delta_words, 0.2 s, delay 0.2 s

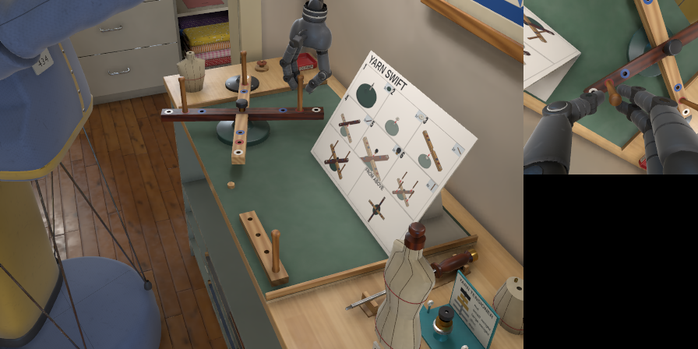R 96 704 1349, -12 99 1, -82 -10 56, 17, tips 0 -21 177, 15 19 178, -15 19 178. Camera 862, -1 60 80, 100 2 0

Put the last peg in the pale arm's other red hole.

R up 54 near 2 open 13t500494500i500506500m500506500
